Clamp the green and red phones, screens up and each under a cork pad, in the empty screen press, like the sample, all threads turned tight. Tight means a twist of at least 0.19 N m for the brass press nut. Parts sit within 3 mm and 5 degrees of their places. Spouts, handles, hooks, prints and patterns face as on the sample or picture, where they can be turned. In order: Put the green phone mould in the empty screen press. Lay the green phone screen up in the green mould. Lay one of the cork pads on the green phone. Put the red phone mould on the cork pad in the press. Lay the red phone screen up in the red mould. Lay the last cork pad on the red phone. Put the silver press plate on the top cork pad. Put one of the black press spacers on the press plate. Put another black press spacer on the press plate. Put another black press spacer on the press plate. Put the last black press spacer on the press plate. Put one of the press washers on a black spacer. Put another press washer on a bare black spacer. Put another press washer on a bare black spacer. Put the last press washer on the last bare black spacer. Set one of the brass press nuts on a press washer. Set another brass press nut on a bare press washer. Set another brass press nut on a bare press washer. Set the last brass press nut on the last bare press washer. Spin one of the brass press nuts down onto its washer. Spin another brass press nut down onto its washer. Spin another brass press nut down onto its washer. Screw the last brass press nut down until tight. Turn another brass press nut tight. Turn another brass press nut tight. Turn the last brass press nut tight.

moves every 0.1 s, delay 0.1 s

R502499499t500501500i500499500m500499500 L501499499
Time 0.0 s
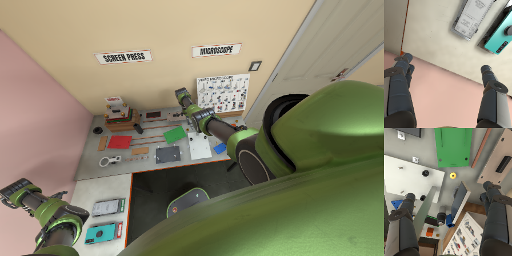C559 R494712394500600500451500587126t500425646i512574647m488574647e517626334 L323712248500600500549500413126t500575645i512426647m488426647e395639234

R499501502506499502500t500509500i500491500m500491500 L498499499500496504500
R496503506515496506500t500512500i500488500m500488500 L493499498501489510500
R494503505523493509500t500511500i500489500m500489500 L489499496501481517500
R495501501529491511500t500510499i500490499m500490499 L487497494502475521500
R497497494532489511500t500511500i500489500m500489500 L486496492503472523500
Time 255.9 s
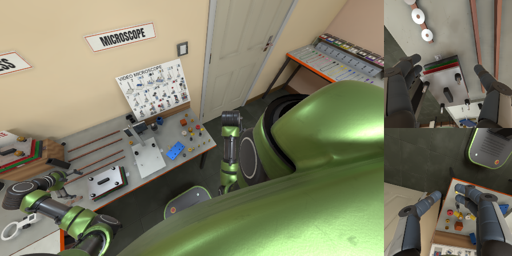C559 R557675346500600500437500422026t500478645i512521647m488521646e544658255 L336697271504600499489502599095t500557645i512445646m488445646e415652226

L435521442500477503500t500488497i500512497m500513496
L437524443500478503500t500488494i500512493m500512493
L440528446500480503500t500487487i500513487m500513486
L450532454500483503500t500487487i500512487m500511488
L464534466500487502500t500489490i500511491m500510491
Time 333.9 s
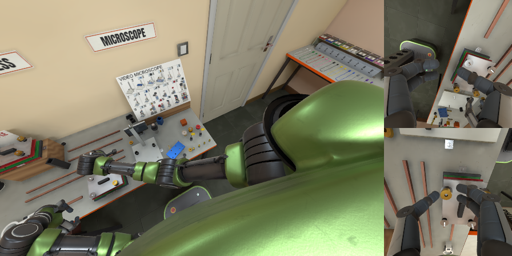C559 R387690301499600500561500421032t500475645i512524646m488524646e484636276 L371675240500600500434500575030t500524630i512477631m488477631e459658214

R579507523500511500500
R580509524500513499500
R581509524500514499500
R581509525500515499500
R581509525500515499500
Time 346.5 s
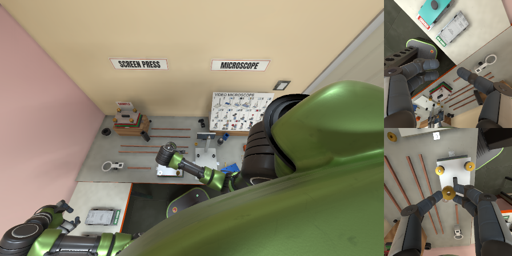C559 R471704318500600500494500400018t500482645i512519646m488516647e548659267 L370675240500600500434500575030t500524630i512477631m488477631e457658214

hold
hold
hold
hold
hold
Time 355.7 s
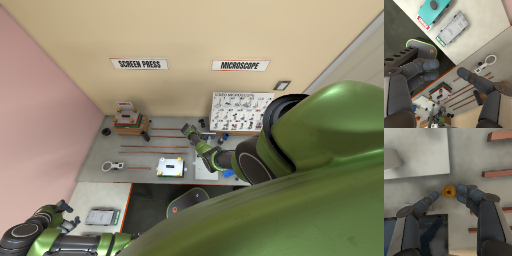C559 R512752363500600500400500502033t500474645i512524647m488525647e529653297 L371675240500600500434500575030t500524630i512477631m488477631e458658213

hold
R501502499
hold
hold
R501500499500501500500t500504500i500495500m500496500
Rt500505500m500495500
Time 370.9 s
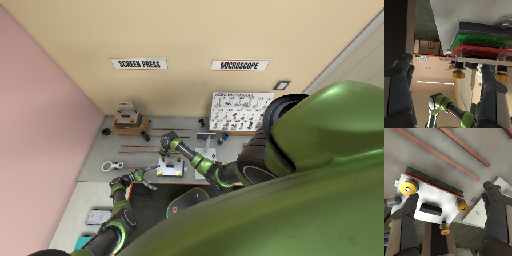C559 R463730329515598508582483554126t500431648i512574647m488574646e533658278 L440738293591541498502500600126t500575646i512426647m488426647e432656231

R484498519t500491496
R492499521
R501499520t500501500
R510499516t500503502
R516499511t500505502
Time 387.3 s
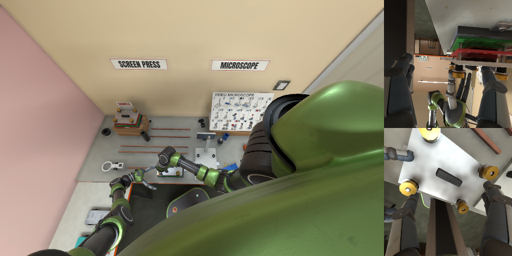C559 R461730305516598508582482555126t500429647i512574647m488574646e542659270 L439740293592540499502498600126t500576645i512426647m488426647e429655234

R484498521t500489495 L500503500
R493499523t500496498 Lt500498501
R503500521t500501500
R512500515t500503501 Lt500498501
R518500509t500505503 L501501499
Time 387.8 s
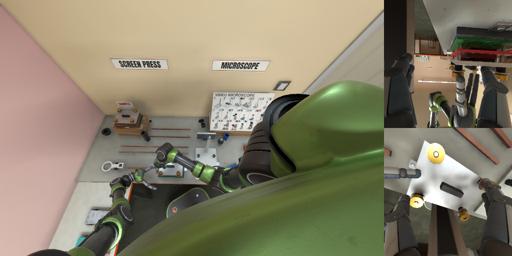C559 R459730312514599509583483553126t500416641i512574647m488574646e539659272 L440740293592540498503497600126t500574646i512426647m488426647e429655234

R521500501t500507504
R522501494t500511506
R519501486t500516508
R516502479t500519509 Lt500500499
R508504477t500520509 Lt500501500
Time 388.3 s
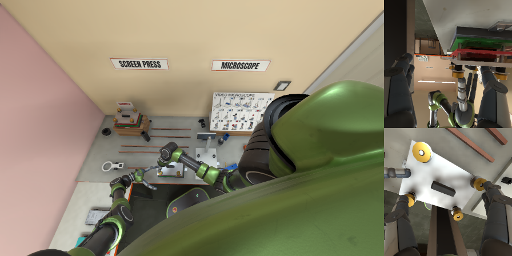C559 R464729311512599509585485551126t500415641i512574647m488574646e544659270 L440740293592540498503497600126t500574646i512426647m488426647e430655234

R500506477t500518507
R496507477t500516506 L501501498
R494507479
R496502481
R499494484t500503501 L501502500t500499500
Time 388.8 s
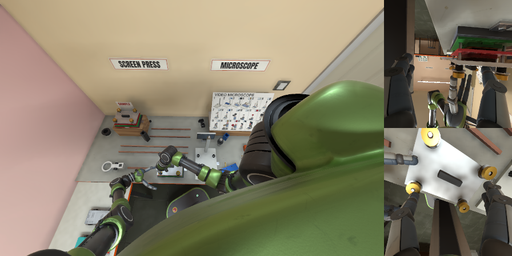C559 R461728304510599508585487552122t500435649i512574647m488574646e546659268 L439740293592540499502498600126t500576646i512426647m488426647e429655234

R508490489t500499500
R518485495t500494498 L501502499
R537489497t500491497
R553493498t500492497 L501501499
R562496498t500494498
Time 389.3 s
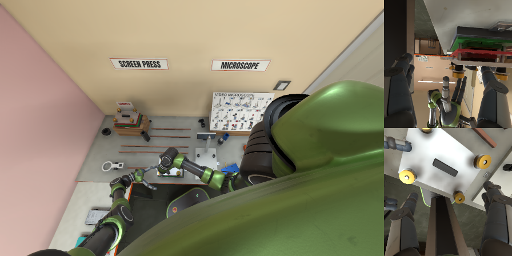C559 R471725301514599509583483553126t500428647i512574647m488574646e553658264 L440740293592540498503498600126t500575645i512426647m488426647e429655234

R564498498
R556503498
R543509498
R528511499
R515509499 L501502499
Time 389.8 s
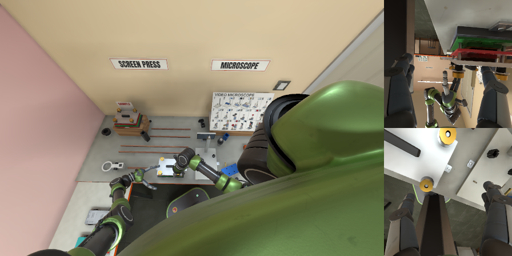C559 R489726301514599509583483553126t500425646i512574647m488574646e564656255 L439740293592540498503498600126t500575645i512426647m488426647e429655234

hold
hold
hold
hold
R496503503
R493506507
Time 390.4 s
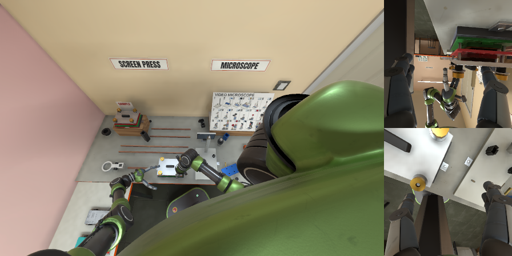C559 R492727301515598509583483553126t500425646i512574647m488574646e565655252 L439740293592540499503498600126t500575645i512426647m488426647e429655234

R491506512
R493503515
R496501518
R500500519
R504500520
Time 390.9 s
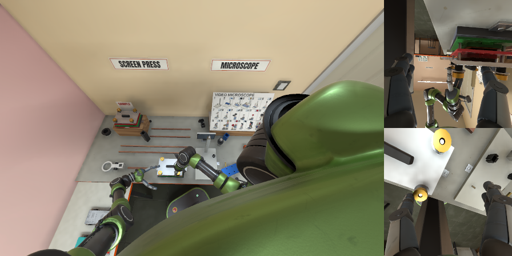C559 R489729307514599509583483553126t500422645i512574647m488574646e560656255 L440740293592540499503498600126t500575645i512426647m488426647e429655234

R508500519t500503501 L501502499
R513500515t500505502
R518500510t500507503
R521500502t500509503
R523500493t500510504
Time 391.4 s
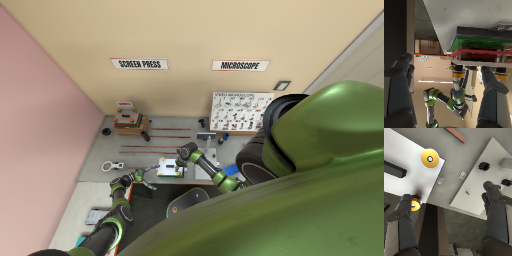C559 R492729313514599510584483552126t500420643i512574647m488574646e558657255 L440740293592540498503497600126t500575645i512426647m488426647e430655234

R519501485 L501501498
R514501478
R503500478t500498500
R494500481t500497499
R487500486t500495498 Lt500499501
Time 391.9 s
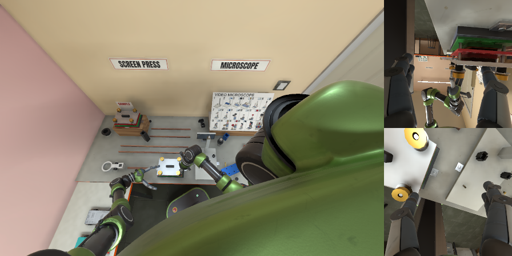C559 R497729307515598510583483553123t500434649i512574647m488574646e562655250 L439740293592540499502498600126t500576645i512426647m488426647e429655234

R483500491t500491497
R480500499t500489496 L500503499
R480499507t500487495
R482499515t500487494
R485499521t500491496 L500502500
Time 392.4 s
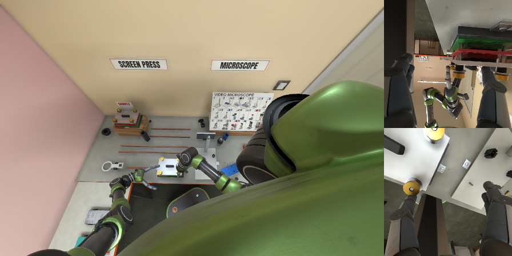C559 R492730305515598509582483555126t500423645i512574647m488574646e562656254 L439740294592540499502498600126t500576645i512426647m488426647e428655235

R495499521 Lt500497501
R504500518t500501501 L501502500
R512500514t500504502
R517500509t500506503
R519500502t500508504
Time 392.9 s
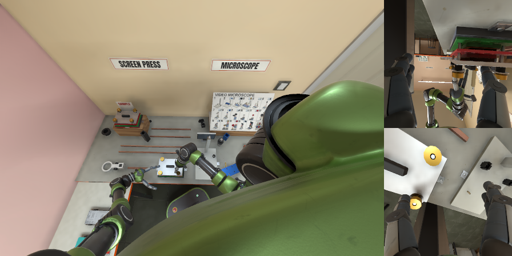C559 R492729312514599509583483553126t500416641i512574647m488574646e558657255 L439740293592540499503497600126t500575646i512426647m488426647e429655234

R521501494t500510504 L501501499t500499500
R519501484t500511505
R515501477t500508503
R507502473
R496500478t500498499 L501501497t500501500
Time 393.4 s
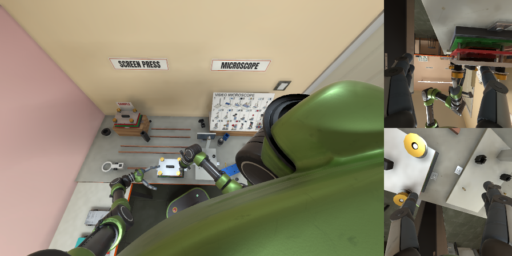C559 R497729308514599509584483551125t500432648i512574647m488574646e562655250 L439740293592540499503498600126t500574646i512426647m488426647e429655234

R488500485t500495498
R482500492t500492497
R480500500t500491497 L500502500
R480500507t500489496
R482499514t500488495
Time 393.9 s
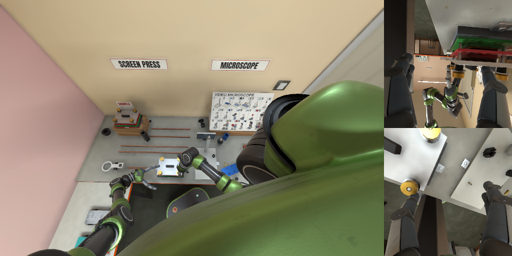C559 R494730304515598508582482554125t500431648i512574647m488574646e563655252 L439740293592540499502498600126t500576645i512426647m488426647e429655235

R485499521t500491496 L500503499
R494499521 L500503500
R503500520t500502501
R511500515t500504502 L501502499t500498500
R517500510t500505503 Lt500499500
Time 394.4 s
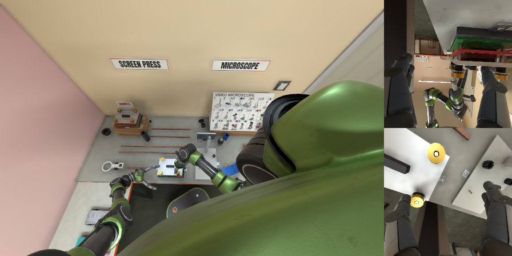C559 R491730310514599509583483553126t500418642i512574647m488574646e559657256 L440740293592540498503497600126t500575646i512426647m488426647e429655234

R520500502t500507504 L501501499
R521500494t500509505
R519501484t500511505
R515502477t500508503
R507503473 Lt500501500
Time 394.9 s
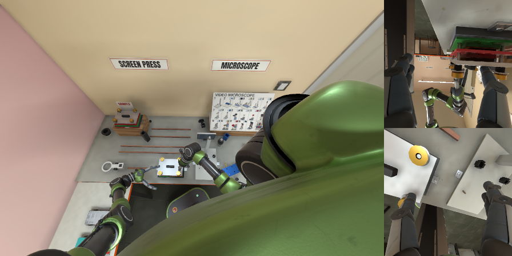C559 R497730310514599509584483551126t500430648i512574647m488574646e561656250 L439740293592540498503497600126t500574646i512426647m488426647e429655233

R496500478t500498499 L501501497
R493500486t500495498
Rt500492497
R496500498t500491496 L501502500
Rt500491496
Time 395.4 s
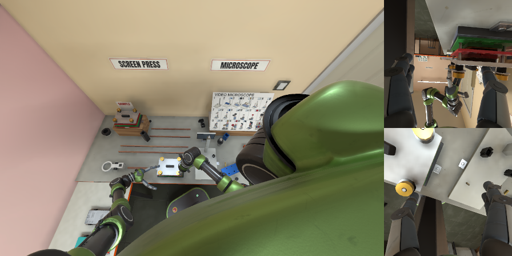C559 R496730305515598509583482553126t500430648i512574647m488574646e564655251 L439740293592540498502498600126t500576645i512426647m488426647e429655234

R498499500t500491496 L501502499
Rt500491497
Rt500492497 Lt500499500
hold
hold
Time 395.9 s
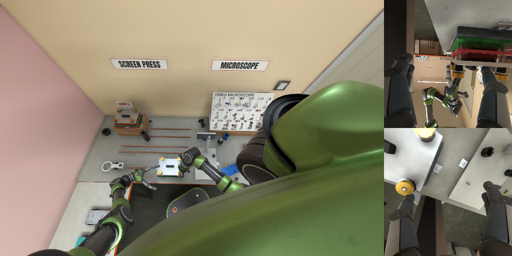C559 R496730305515598509583482554126t500423645i512574647m488574646e564655251 L439740293592540499502498600126t500576645i512426647m488426647e429655234

hold
Rt500497498
Rt500498499
R494499501
R489499501t500499499
R484499502t500499499 Lt500498501
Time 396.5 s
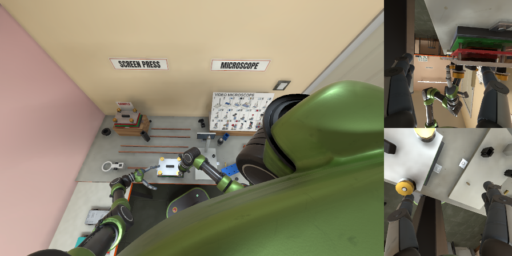C559 R496730304515598509582482554126t500423645i512574647m488574646e563655251 L439740293592540499503498600126t500575645i512426647m488426647e429655234

R482499506
R482499512 L500503499
R486499516t500502501
R493499518t500504502
R500499518t500506503 L501502499
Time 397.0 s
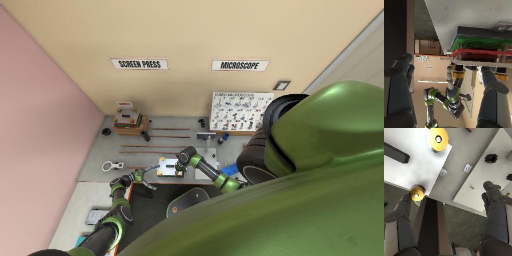C559 R491730307515598509582482554126t500419642i512574647m488574646e561656255 L439740293592540498503498600126t500575645i512426647m488426647e429655235

R507500516t500507504 L501501499t500498501
R512500513t500508504
R517500508t500510505
R521501501t500511505
R521501493t500510504
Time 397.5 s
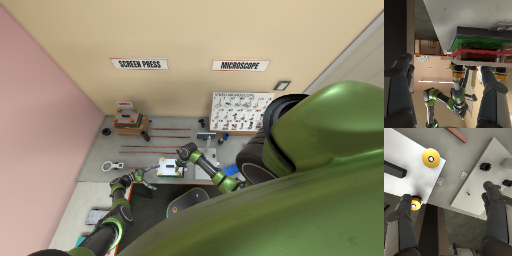C559 R492730312514599509584483552126t500421644i512574647m488574646e558657255 L440740293592540498503497600126t500575646i512426647m488426647e430655234

R519501485
R513502479
R505501477t500501500
R496501480t500498499 Lt500500501
R488500485t500495498 Lt500499501
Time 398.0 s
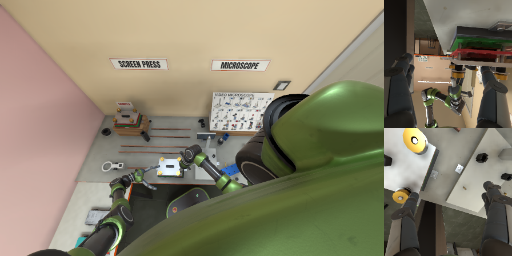C559 R497730308514599509584483552124t500433648i512574647m488574646e562655250 L439740293592540499502498600126t500575646i512426647m488426647e429655234

R483500492t500492497
R480499498t500488496
R480499505t500483494 L501503499t500499500
R480499513t500479492
R482499519t500476491
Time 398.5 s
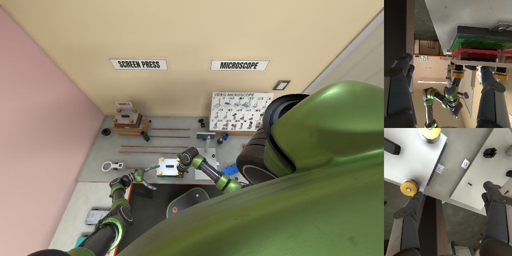C559 R493730304516598508582482555117t500440650i512574647m488574646e561656253 L438740293591540499502498600126t500575646i512426647m488426647e428655234

R485499525t500474490 Lt500498500
R489499528t500473488
R492499529t500473487
R495498527t500475487 L498504501t500496502
R499497523t500478488
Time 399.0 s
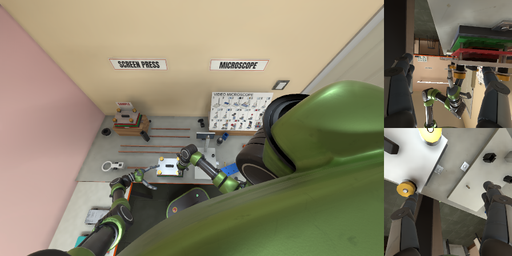C559 R494731309517598507577483561126t500426646i512574647m488574646e556657256 L438740294591541499502498600126t500577644i512426647m488426647e427655236

R501496516 Lt500496502
R501495508t500487492 Lt500496502
R503495503t500492495 L499504500t500496502
R505495500t500495497
R506490499t500498499
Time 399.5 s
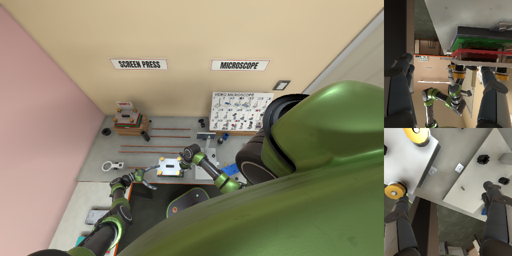C559 R498731309516598509578481560126t500414640i512574647m488574646e559656253 L439740294592540499503497600126t500575646i512426647m488426647e428655236

R506482498t500501501 L500503499t500497501
R501476505t500505503 L500502499
R495476515t500507503
R487483530t500510505
R480492544t500508504 Lt500498500
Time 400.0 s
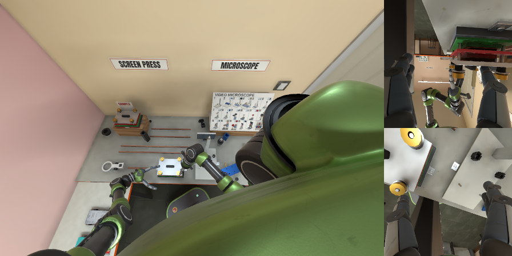C559 R500725309515598510582482554126t500416641i512574647m488574646e562655249 L439740293592540499503497600126t500574646i512426647m488426647e428655235

R479503545
R481513539t500503501 Lt500499500
R488515525
L501501498t500499501
hold
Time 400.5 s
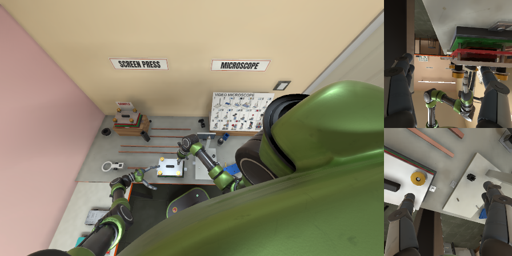C559 R493727325515599509583483553126t500425645i512574647m488574646e550658261 L439740293592540498503497600126t500574645i512426647m488426647e429655234

hold
R500500500 Lt500499501
hold
L500502499
R498502502 Lt500499500
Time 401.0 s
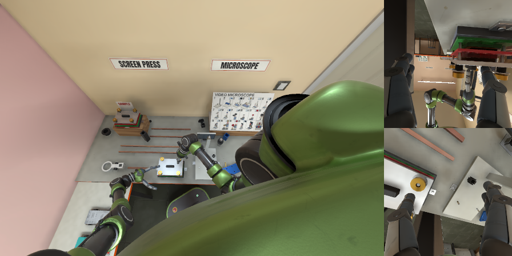C559 R493727326515598509583483553126t500425645i512574647m488574646e550658261 L439740293592540498503498600126t500575646i512426647m488426647e429655234

R494505505
R492506509
R492504513
R495502516
R498500519
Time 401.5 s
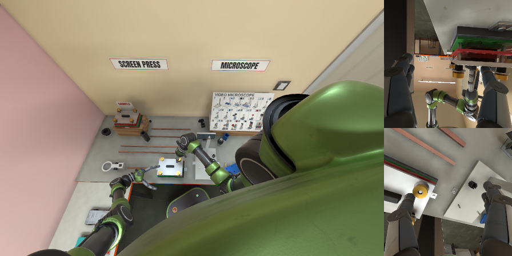C559 R490729329515598509583483553126t500425645i512574647m488574646e548659264 L439740293592540498503498600126t500575646i512426647m488426647e429655234

R502500520 Lt500500501
R505500520t500502501
R510500517t500504502 Lt500500501
R515500513t500506503 Lt500499500
R520500506t500508504 Lt500500499
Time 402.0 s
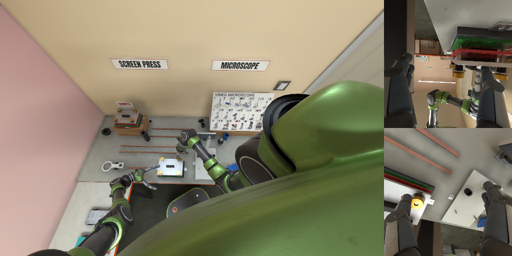C559 R491729336514599509583483553126t500419643i512574647m488574646e545659268 L440740293592540498503497600126t500575646i512426647m488426647e429655234

R522500497t500509505 Lt500500499
R521500488t500509504
R516501480 L501501498
R507501477
R498500479t500497499
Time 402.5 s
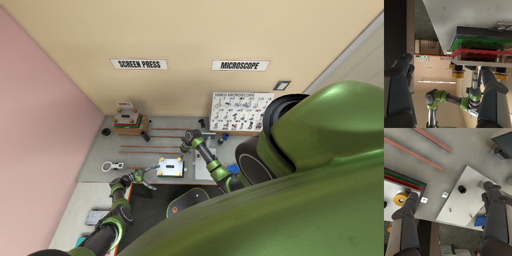C559 R498729333514599509584483552125t500431648i512574647m488574646e547659263 L439740293592540499503498600126t500575645i512426647m488426647e429655234

R490500484t500495498
R484500489t500492497
R481500496t500488495
R479500503t500486494 L500502499
R480499511t500485493
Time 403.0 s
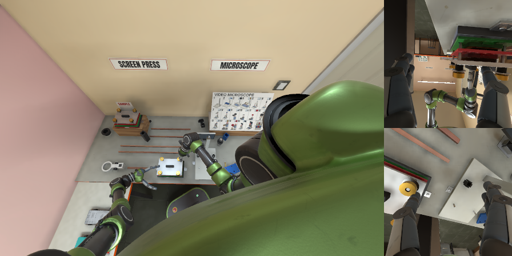C559 R494730329515598508582483555124t500433649i512574647m488574646e547659264 L439740293592540499502498600126t500576645i512426647m488426647e428655235

R482498519t500485493 L500503500
R490498523t500492496
R500499520t500498499
R509500515t500503502
R514500511t500507504
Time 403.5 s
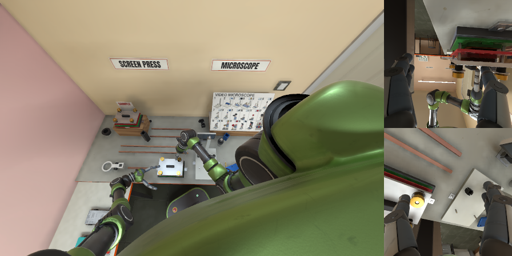C559 R491729335515599509583483553126t500416641i512574647m488574646e545659268 L440740293592540498503497600126t500574646i512426647m488426647e429655234

R518500505t500509505 L501501498
R520500498t500511505
R520501489t500511505
R516502480t500509504
R510502474
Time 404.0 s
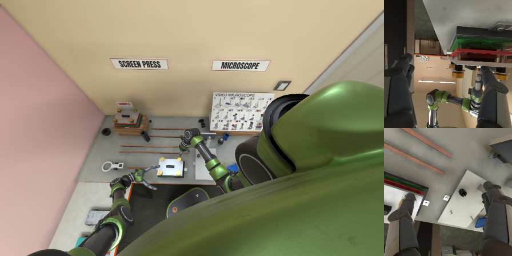C559 R497729336514599510585483551126t500428647i512574647m488574646e546659266 L440740292592540498503497600126t500574646i512426647m488426647e430655233

R499501476t500499500 L501501498t500501500
R490500482t500497499
R484500489t500494497
R481500496t500490496
R480500504t500487495 L500502500
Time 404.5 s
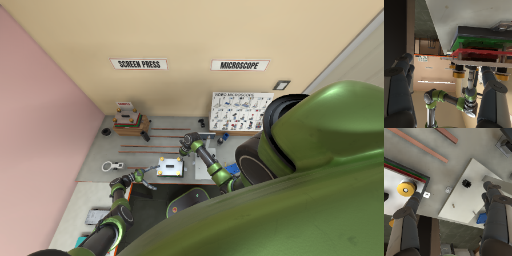C559 R495730329515598509583482554121t500436649i512574647m488574646e548659263 L439740293592540499502498600126t500576645i512426647m488426647e429655234

R481499512t500485494
R483498519t500483493
R487498525t500488494 L500503500t500499500
R498499523
R508500517t500501501
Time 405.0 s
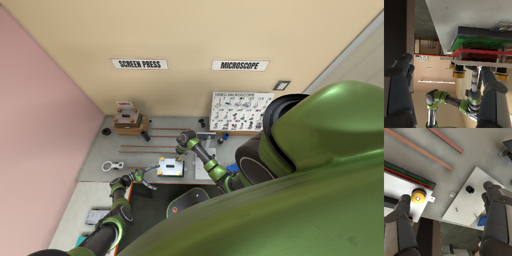C559 R490729333515598509582483554126t500418642i512574647m488574646e546659267 L440740293592540498503498600126t500575645i512426647m488426647e430655234

R515500511t500505503
R518499504t500508504 L501501498
R520500497t500510505
R519501489t500511505
R516501480t500509504
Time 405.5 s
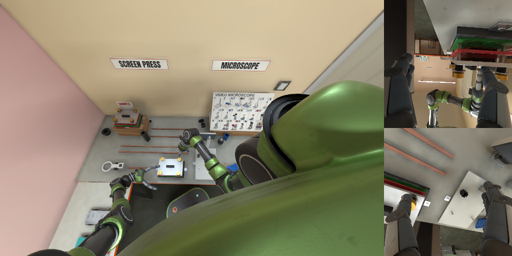C559 R496729337514599510585483550126t500424645i512574647m488574646e546659266 L440740292592540498503497600126t500574646i512426647m488426647e430655233

R510502474t500506503
R500501475 L501501498
R494500482t500497499 Lt500501500
Rt500494497
Rt500490496
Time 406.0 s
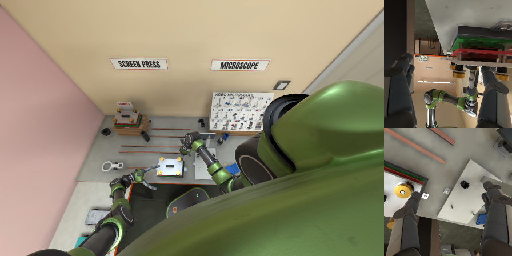C559 R497730330515598509583483553122t500435649i512574647m488574646e548658262 L439740293592540499502498600126t500576645i512426647m488426647e429655234

Rt500488495 L500502500
Rt500488495
Rt500488495
Rt500489496
Rt500490496
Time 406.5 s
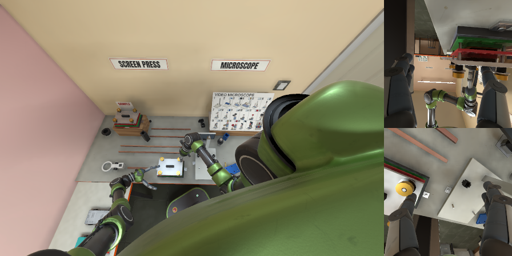C559 R497730329515598509583482554126t500427646i512574647m488574646e549658262 L439740293592540499503498600126t500575646i512426647m488426647e429655234

hold
hold
Rt500496498
Rt500497498
Rt500498499
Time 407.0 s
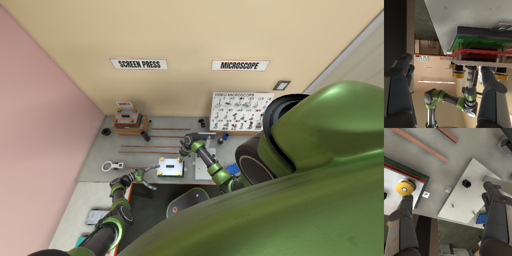C559 R497730329515598509582482554126t500422644i512574647m488574646e549658262 L439740293592540498503498600126t500575646i512426647m488426647e429655234

R496498501t500499499
R491498501t500499499 Lt500499500
R485499502t500500499
R482499506t500499499
R481498511
R485498516t500501501
